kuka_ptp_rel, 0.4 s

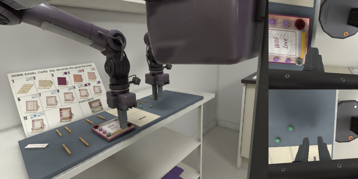R joints 95 46 -117 120 -68 -8 70, 377 -175 983, 0 0 -100, -100 -3 0, 18. L joints 90 28 -116 123 -68 -14 95, 311 86 964, 0 0 -100, -100 -3 0, 0. Torso joints 863. Base. Camera -128 386 1221, 75 -62 -24, -65 -75 -8

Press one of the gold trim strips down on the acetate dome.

L: PTP_REL {A1 0.00, A2 0.01, A3 0.01, A4 -0.23, A5 0.05, A6 0.09, A7 -0.23}
L: GRIP(0.1)
